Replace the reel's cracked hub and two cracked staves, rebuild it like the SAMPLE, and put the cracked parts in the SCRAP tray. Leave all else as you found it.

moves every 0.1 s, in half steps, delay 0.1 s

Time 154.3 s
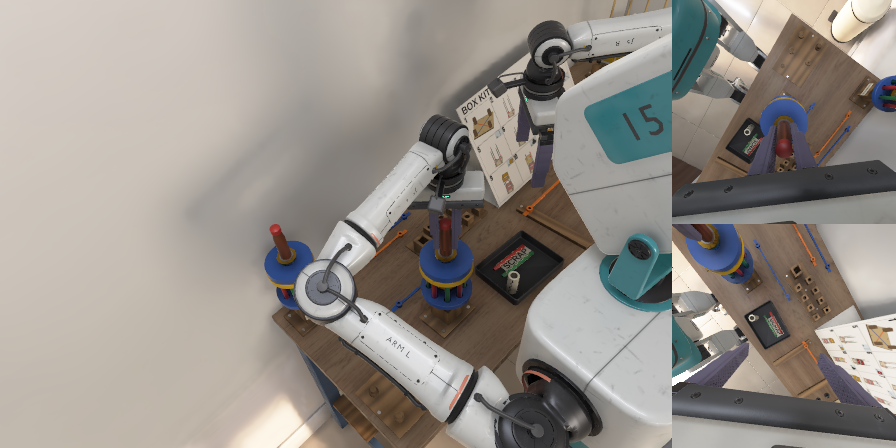C549 R568695440500600501502499600128e643628431 L519702397501600499402501518024e470652343

hold
hold
hold
L500500500500492500500
L500500500500456500500
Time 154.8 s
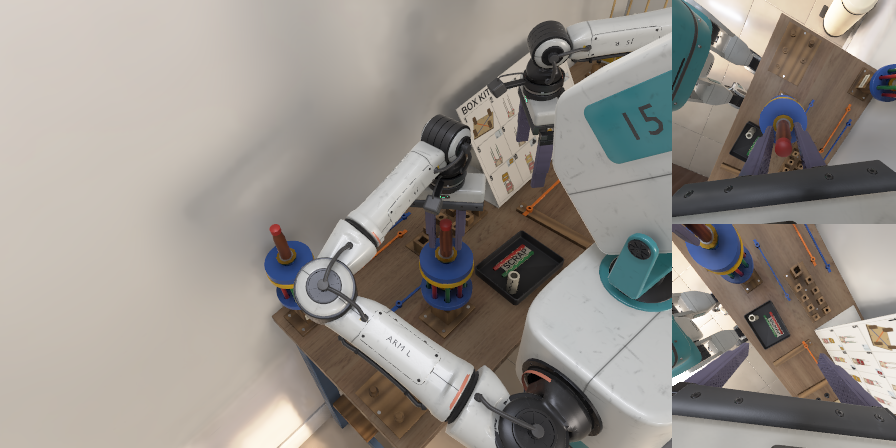C549 R568695440500600501502500600128e643628431 L519702397499600500402499521038e471651343

L500500500500416500500
L500500500502396501500
L500500500503392499500
L500500500501392498500
L500500500500394500500e504476491
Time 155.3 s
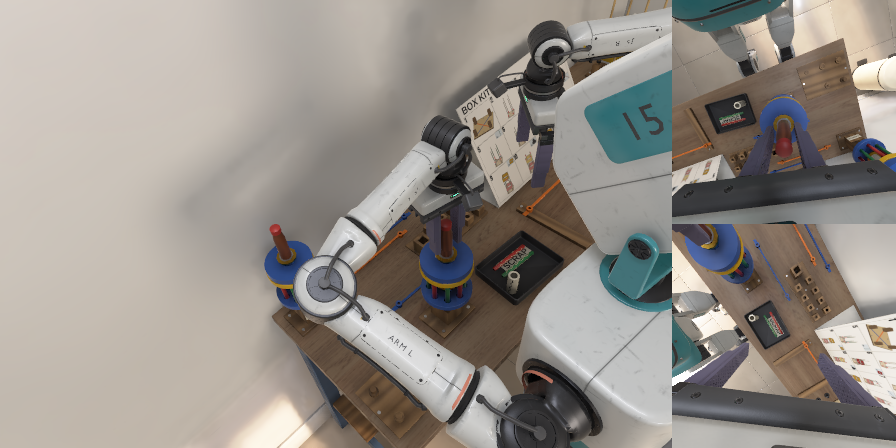C549 R568695440500600500502500600128e643628431 L519702397500600500425500434038e471647341

L500500500500394500500
L500498500500392500500
L500500500500392500500
L500500500502394501500e508472488
L500500500502394501500
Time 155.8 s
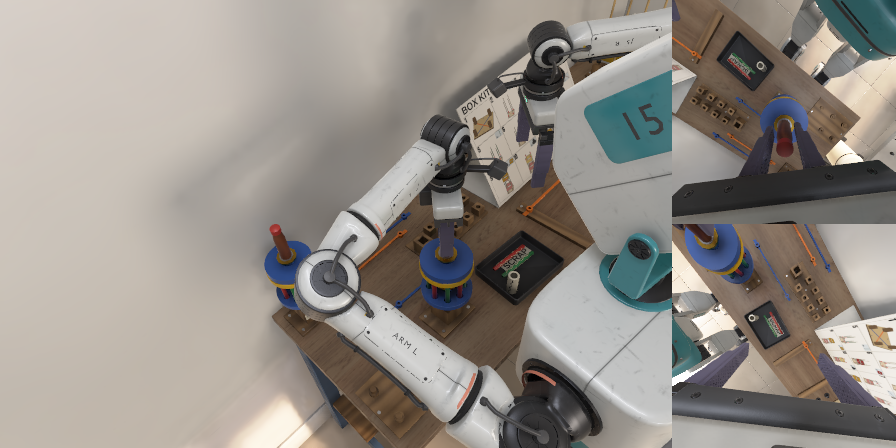C549 R568695440500600500502500600128e643628431 L519702397500600499506499400038e472643340

L500500500500392500500
L500500500500392500500
L500500500502394501500e511470487
L500500500502394501500
L500498500502394501500
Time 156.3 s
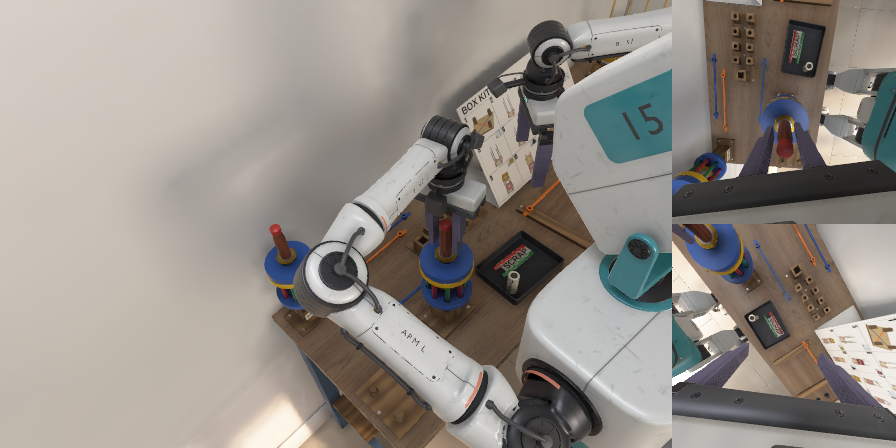C549 R568695440500600500502500600128e643628431 L519702397499600500587500452038e475635337

L500500500500394500500e515470487
L500500500500392500500
L500500500502392501500
L500500500502394501500
L500500500500394500500
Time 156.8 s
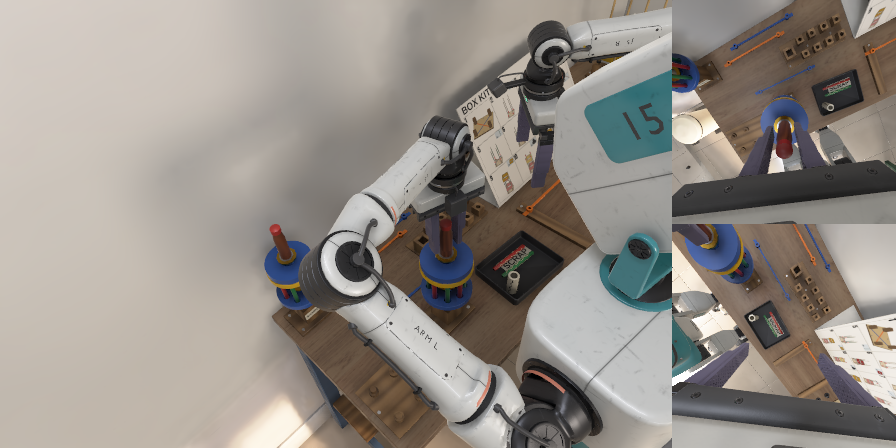C549 R568695440500600500502500600128e643628431 L519702397500600500582500557038e480626334

L500500500500392500500e528466489
L500500500502392501500
L500498500502394501500
L500500500500394500500
L500500500500398500462
